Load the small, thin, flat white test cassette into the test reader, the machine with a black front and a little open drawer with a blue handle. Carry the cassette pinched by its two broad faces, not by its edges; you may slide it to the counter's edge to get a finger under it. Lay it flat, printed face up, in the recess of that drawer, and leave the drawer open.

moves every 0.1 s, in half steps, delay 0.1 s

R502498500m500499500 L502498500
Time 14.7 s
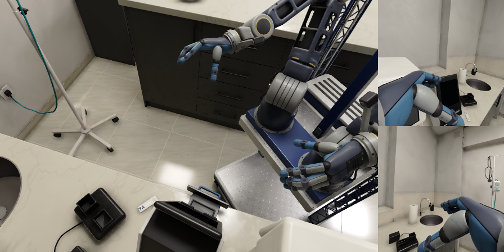C555 R506617379457551425412456521081t513490603i518589604m503590605r489590602e615595454 L551612309424554535552519583081t513510603i518411604m503411605r489410602e660588369

R499504496497504495500
R495514488490512489500t500501500i500499500r500499500
R494522484487518486500t500504501i500498501m500499500
R495524480485518484500t500502501m500498500r500498500
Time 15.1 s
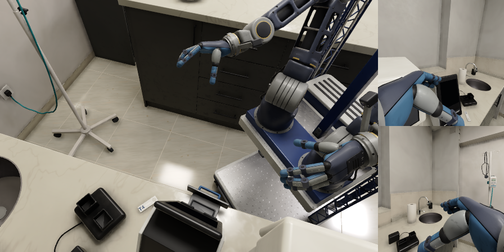C555 R505619377455549425412462528081t513490603i518588605m503589605r489589602e615593451 L551612309424554535552519583081t513510603i518411604m503411605r489410602e660588369

R492528475482522479500
R487536470478528472500t500501500i500498500m500498500r500498500
R484544465475534469500
R484544463473536469500t500501500i500499500
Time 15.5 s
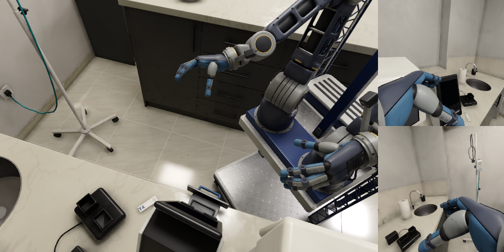C555 R502626371450547427414484549081t513492604i518586605m503587605r490587602e614585436 L551612309424554535552519583081t513510603i518411604m503411605r489410602e660588369

R484544465473534469500t500503501i500498501m500499500r500498500
R484544465473534469500t500510503i500494502m500497501r500497500
R484546463473534467500t500503501i500496501m500498500
R484544463473534467500t500514502i500490501m500494500r500498500
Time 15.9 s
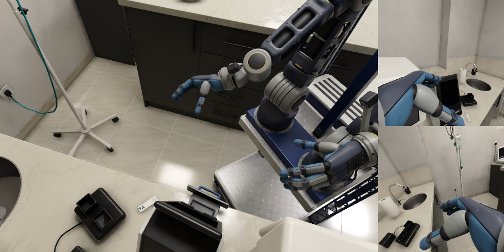C555 R498636363442546432430516570073t513498606i518582606m503585606r490585602e607578418 L551612309424554535552519583081t513510603i518411604m503411605r489410602e659588369

R484544463473534469500t500501500i500501500m500499500
R484544463473534469500t500515501i500494501m500495500r500498500
R484544465473536467500t500496499i500503499m500499500
R484544465473534467500t500510501i500493500m500494500r500497500
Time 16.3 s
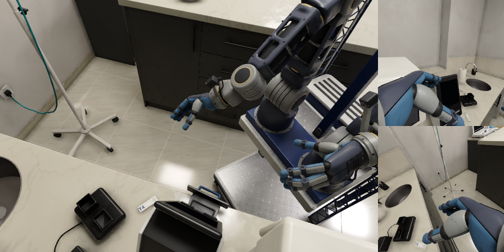C555 R494647355437548439458545578059t513507607i518577607m503581606r490583602e594575408 L551612309424554535552519583081t513510603i518411604m503411605r489410602e660588369

R484544465473534469500t500490498i500505499m500500499r500498500
R484542463473534469500t500505500i500499501m500496500r500498500
R484542463473534467500t500491498i500503499m500501500
R484542465473534467500t500495498i500501498m500499500r500498500
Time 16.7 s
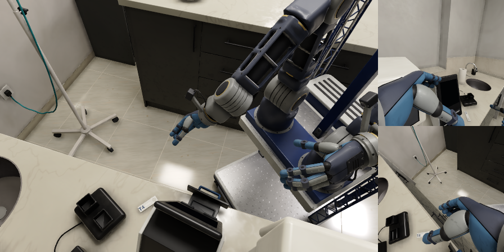C555 R490657347434552445492567573059t513506606i518578607m503577605r490580602e581576398 L551612309424554535552519583081t513510603i518411604m503411605r489410602e660588369

R484542465475534469500t500495498i500503498r500498500
R484542463473534469500t500499499i500500499m500499500r500497500
R485540468474532471500t500505500i500497500m500497500
R486536472478528474500t501516500i500490501m500494500e433520498
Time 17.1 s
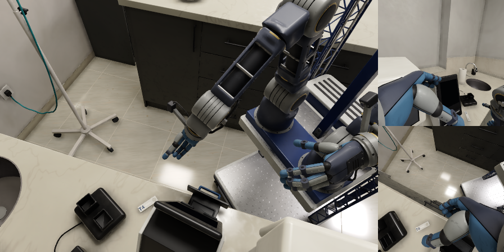C555 R486667339434558452528578556064t513501605i518579605m503577605r490578602e568579389 L551612309424554535552519583081t513510603i518411604m503411605r489410602e660588369

R488534474480526474500t500504500i500498500m500499500r500498500e423522520
R484534471478530474500t500497500i500500499e415530528
R484538465474532471500t499494499i500501499m500501500r500498500e408538529
R482542465473532469500t500496500e406546528
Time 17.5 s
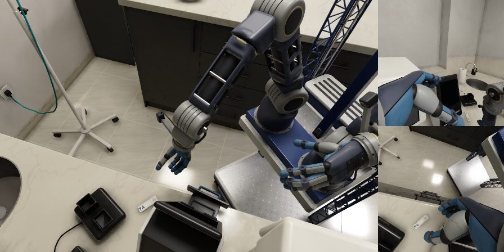C555 R482675332436564456554577534056t513507605i518575605m503575605r490576602e552584391 L551612309424554535552519583081t513510603i518411604m503411605r489410602e660588369

R480546464474532471500t500499500i500499500r500499500e409554527
R470558462481524479500m500499500e407568516
R462568462489514487500e410576507
R468556471494506492500e432564502
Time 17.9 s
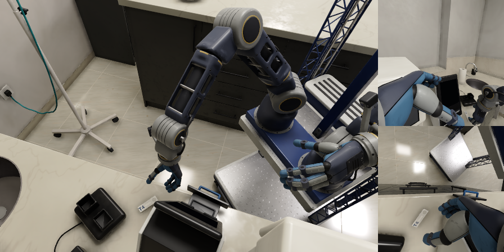C555 R476688324440569458573568508057t513505605i518574605m503574605r490575602e531597396 L551612309424554535552519583081t513510603i518411604m503411605r489410602e660588369

R482534483e458544502
R492516492500500502500e477526502
R497508497e487514503
Re493508504
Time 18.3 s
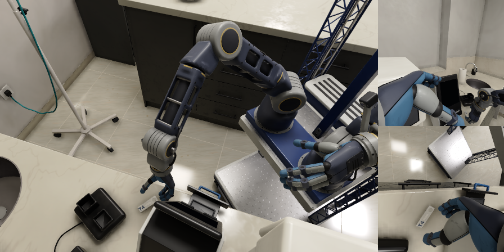C555 R472695320441569458574567506057t513505605i518574605m503574605r490575602e520607396 L551612309424554535552519583081t513510603i518411604m503411605r489410602e660588369

hold
R502498500
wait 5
R503496503
hold
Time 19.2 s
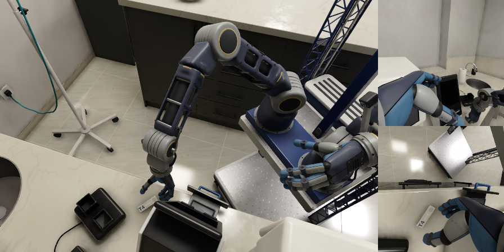C555 R472695320441569458574567506057t513505605i518574605m503574605r490575602e519608397 L551612309424554535552519583081t513510603i518411604m503411605r489410602e660588369

R502496500
hold
hold
R489500493e483520502
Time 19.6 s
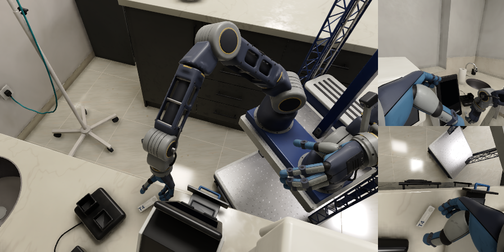C555 R472695320441569458574567506057t513505605i518574605m503574605r490575602e519608397 L551612309424554535552519583081t513510603i518411604m503411605r489410602e659588369

R473504483e469538499
R452508470
R436510457500498500500
R429514454
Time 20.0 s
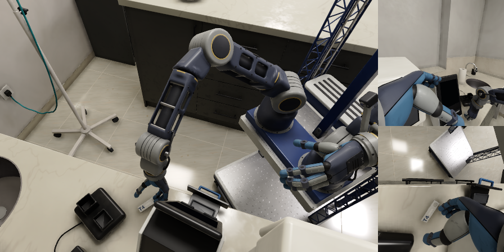C555 R466696316441569458574567506057t513505605i518574605m503574605r490575602e514615395 L551612309424554535552519583081t513510603i518411604m503411605r489410602e660588369

R436516459
R461522476
R488524491
R508514502500496500500
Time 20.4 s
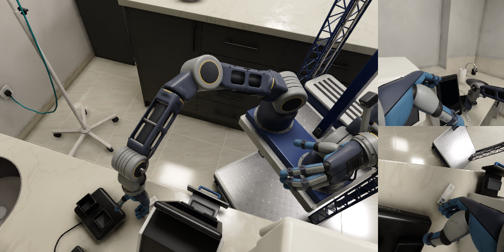C555 R453700308442570458575566507057t513505605i518574605m503574605r490575602e509628386 L551612309424554535552519583081t513510603i518411604m503411605r489410602e660588369

R521504507500492500500
R527498507500484502500
R534498502498476500500
R537498501498472500500
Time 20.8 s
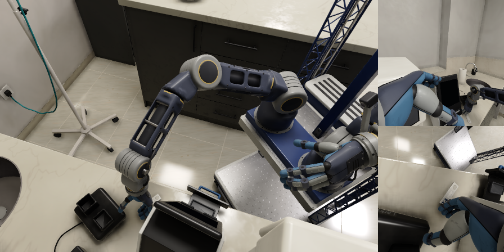C555 R456702309444569454574567512056t513505605i518573605m503574605r490575602e508628388 L551612309424554535552519583081t513510603i518411604m503411605r489410602e660588369

R536498505500470500500
R536498505500470500500
R533498506500472500500
R533498508500472500500i500501501
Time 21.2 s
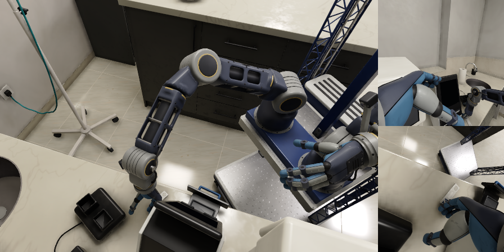C555 R464703309456569443569567527056t513505605i518573605m503574605r490575602e508627392 L551612309424554535552519583081t513510603i518411604m503411605r489410602e660588369

R534498511500470500500
R534498514500472500500
R533498516500474500500
R524498520500482500500i500500499
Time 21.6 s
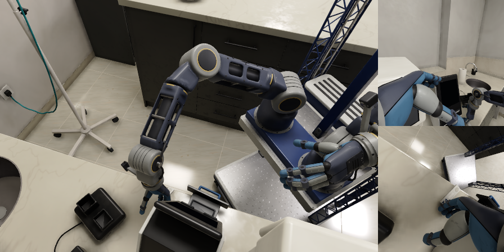C555 R472702311469569434562567542057t513505605i518573606m503574605r490575602e508626396 L551612309424554535552519583081t513510603i518411604m503411605r489410602e660588369

R516496520500492500500t500499500i500503499r500499500
R509482515498496501500t500506500i500499500m500498500
R507470512494496507500t501515499i500494500m500495499r500497500
R521474540488494516500t500505500i500496500m500498500
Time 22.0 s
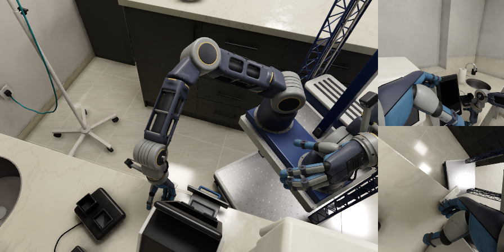C555 R475701314475568431557567547056t513505605i518575605m503573605r490574602e509624401 L551612309424554535552519583081t513510603i518411604m503411605r489410602e660588369

R540484574484490525500t501517497i500487499m500493499r500495500
R546494590481486528500t500502500i500498500m500499501
R545502585479486528500t500512498i500493500m500496500r500494500
R542516572479486528500t499497501i500499500m500500501
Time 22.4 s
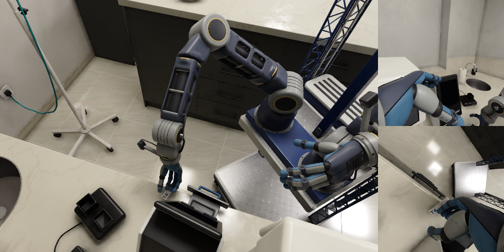C555 R482697327470556422542581542033t513520604i518564605m504568605r490569602e516613418 L551612309424554535552519583081t513510603i518411604m503411605r489410602e660588369

R536530556481486528500i500496500m500495500r500495500
R526540535481486526500m500495500r500495500
R518546519482488522500t500499500i500497500m500495500r500495500
R509540506485490517500i500499500m500499500e508470416
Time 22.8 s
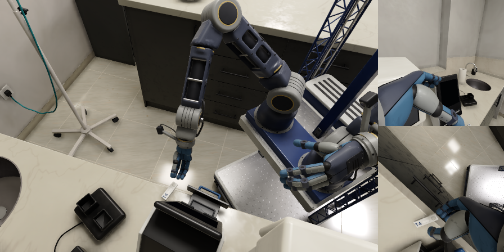C555 R489703340469536412519593532032t512518604i517562605m504564605r490564602e524606426 L551612309424554535552519583081t513510603i518411604m503411605r489410602e660588369

R501528496491494512500t501510498i500495499m500498499e500486426
R495518495496498507500t500502500i500499500m500499500e495498452
R497508497t501510498i500494499m500496499
R500502498500500502500t500496501i500502501m500498501
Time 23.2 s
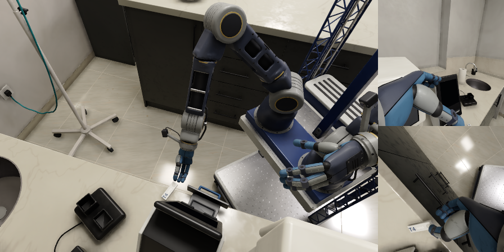C555 R489710340471527408509596525024t513523603i517558605m504561605r490560602e525602411 L551612309424554535552519583081t513510603i518411604m503411605r489410602e659588369

Rm500499500
hold
Ri500501500
hold
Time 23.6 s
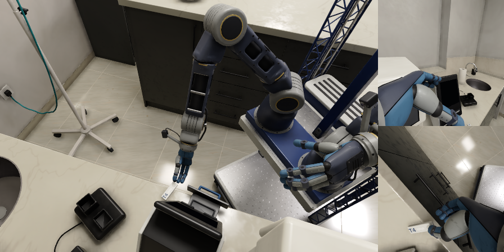C555 R489710339470526408508597525027t513520604i517560606m504560605r490560602e525602409 L551612309424554535552519583081t513510603i518411604m503411605r489410602e659588369

hold
R501498496498504500500t500505500i500494500m500496500r500495500
R499498489498508500500
R497498481500514500500m500496500r500495500
R496498474500518500500i500498499m499500500
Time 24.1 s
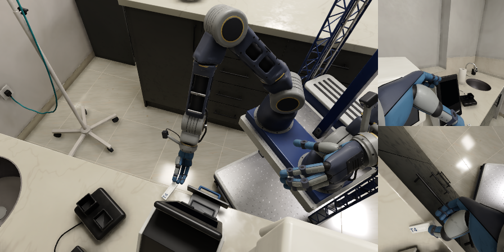C555 R489710338468526409509597524021t513523604i517556606m504557605r490557602e525602406 L551612309424554535552519583081t513510603i518411604m503411605r489410602e659588369

R497498479500516500500t500506499i500496499m500499500
R497496487500512502500t500501500i500499500
R499496494t500504499i500497500m500498500
R502498499500502500500t500498500i500502500
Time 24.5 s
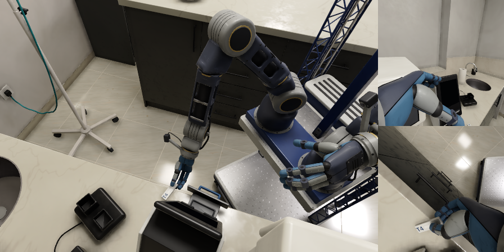C555 R487710334458525413511597523014t513527604i517552605m503555605r490554602e528600395 L551612309424554535552519583081t513510603i518411604m503411605r489410602e659588369

Ri500502500
Rt499502500i500496500m500496500r500495500
Ri500496500m500496500
Rt500503500i500495500m500495500r500495500
